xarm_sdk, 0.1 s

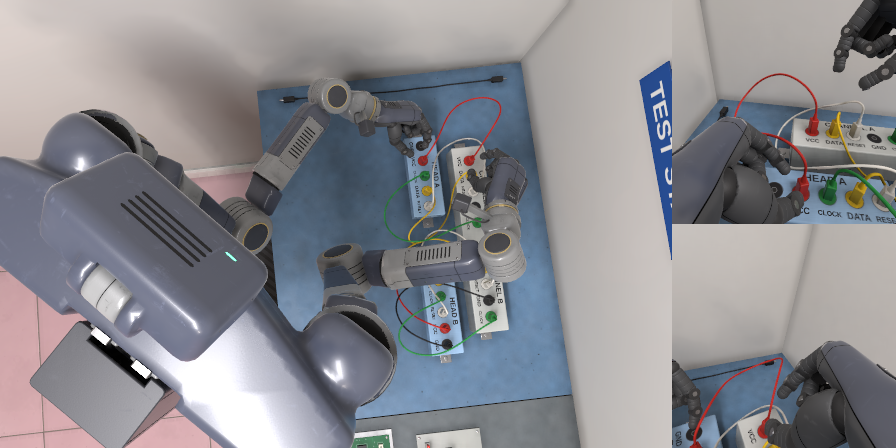R 499 -225 994, 20 46 -87, 98 0 22, 12, tips 15 28 124, 15 66 126, 6 44 74, -10 40 66, -21 39 59. L 480 -105 900, -19 -65 -74, -91 40 -12, 10, tips 17 -30 123, 15 -66 125, 6 -44 66, -10 -41 58, -22 -41 53. Base. Camera 148 -143 2012, 9 7 -99, 61 -79 0
right.set_servo_cartesian([498.8, -225.2, 993.6, 165.7, -26.6, 96.3])
right.set_gripper_position(108)
right.move_thumb(14.8, 27.7, 124.2)
right.move_index(15.5, 66.0, 125.6)
right.move_middle(6.1, 43.6, 74.3)
right.move_ring(-9.8, 40.1, 66.0)
right.move_little(-21.4, 38.7, 59.3)
left.set_servo_cartesian([479.5, -105.1, 900.4, -171.1, -41.6, -119.5])
left.set_gripper_position(86)
left.move_thumb(16.9, -30.3, 123.4)
left.move_index(15.3, -65.9, 124.8)
left.move_middle(6.4, -44.1, 65.5)
left.move_ring(-10.1, -41.1, 58.2)
left.move_little(-22.3, -40.7, 52.8)
base.move(0.0, 0.0, 0.0)

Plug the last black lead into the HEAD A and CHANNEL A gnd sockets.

right.set_servo_cartesian([521.0, -217.7, 990.0, 167.4, -20.5, 97.2])
right.set_gripper_position(109)
right.move_thumb(14.5, 26.9, 124.6)
right.move_index(15.4, 66.1, 125.7)
right.move_middle(5.7, 43.7, 73.8)
right.move_ring(-9.9, 40.1, 66.1)
right.move_little(-21.3, 38.8, 59.1)
left.set_servo_cartesian([479.0, -86.4, 923.4, -172.6, -36.1, -114.5])
left.set_gripper_position(95)
left.move_thumb(15.6, -28.5, 124.5)
left.move_index(15.1, -66.5, 124.8)
left.move_middle(6.4, -41.7, 70.9)
left.move_ring(-10.4, -41.3, 62.3)
left.move_little(-21.6, -40.2, 55.6)
base.move(0.0, -0.1, 0.0)
